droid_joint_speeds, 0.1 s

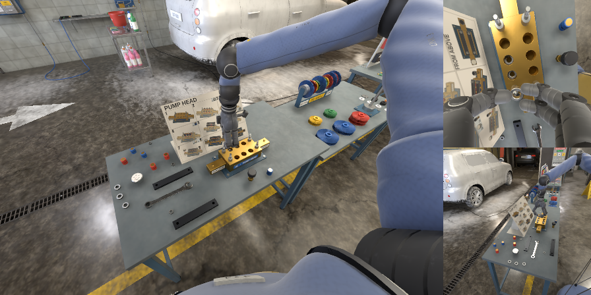R joints 112 39 -119 117 -70 8 -15, 676 -199 135, 0 0 -100, -100 -1 0, 14, tips 0 -21 159, 15 15 160, -15 15 160. Torso joints 720. Base. Head -15 46. Camera 134 -27 696, 67 -18 -72, -26 -97 0

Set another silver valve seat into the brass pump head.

[0.04, 0.28, -0.17, -0.13, 0.10, -0.07, -0.63, 1.00, 0.000, 0.000, 0.000, 0.000, 0.000, 0.000, 0.000, 0.000, 0.000, 0.000, 0.000, 0.000, 0.00, 0.00, 0.00]
